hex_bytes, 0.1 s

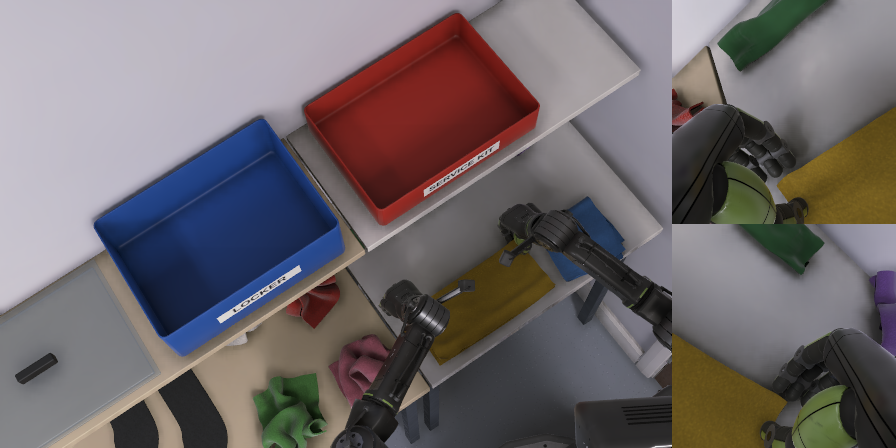R 199 1907 705, 8 99 -12, -53 14 83, 26, tips 15 26 124, 21 68 125, 4 67 125, -13 68 122, -27 69 110. L -24 1908 560, 7 99 -12, 54 -14 -83, 27, tips 15 -26 124, 21 -68 125, 4 -68 125, -13 -68 122, -28 -70 109. Base. Camera 1932, -9 92 37, 100 10 0

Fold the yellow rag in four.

800800800800800800ABC7FC7C980380182F7FE7FF84780080083F80080183E8007FA8027F6800800800A888008408028017BF8008057BD7FD7FF7B08007FF7B5800800800800
